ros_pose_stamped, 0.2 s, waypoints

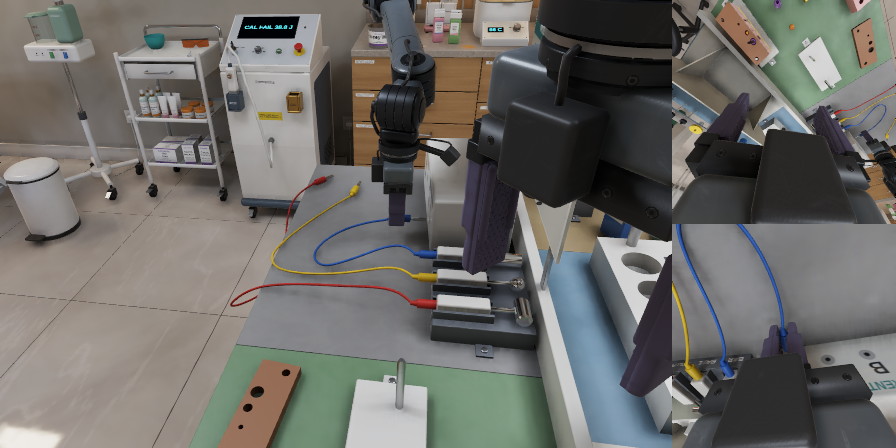R 114 -94 50, 0 0 -100, -60 -80 0, 13. L 388 402 359, 0 0 -100, 0 -100 0, 94. Base. Camera 584 513 540, -41 -73 -55, -86 51 -4
right_pose: {position: {x: 0.1144, y: -0.0940, z: 0.0500}, orientation: {x: 0.949, y: -0.316, z: 0.000, w: 0.001}}
right_gripper: {position: 0.0126}
left_pose: {position: {x: 0.3883, y: 0.4018, z: 0.3593}, orientation: {x: -1.000, y: 0.000, z: 0.000, w: 0.000}}
left_gripper: {position: 0.0940}
base: {forward: 0.0000, left: 0.0000, turn_left: 0.000}

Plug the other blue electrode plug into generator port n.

right_pose: {position: {x: 0.1100, y: -0.0909, z: 0.0500}, orientation: {x: 0.949, y: -0.316, z: 0.000, w: 0.001}}
right_gripper: {position: 0.0065}
